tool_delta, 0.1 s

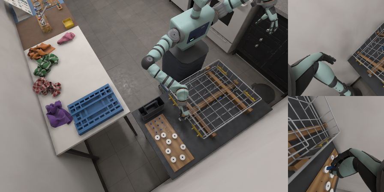R 158 1090 369, -30 94 -16, 47 0 -88, 4, tips 13 32 104, 20 49 105, 5 47 105. L 642 734 784, 0 100 0, -52 0 85, 81, tips 13 10 103, 18 -89 104, 3 -90 105. Base. Camera 2101, -9 89 44, 100 10 0

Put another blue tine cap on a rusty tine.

R534509457497500491496t500503499i500499500m500498500 L500500500500500500500 B500500500
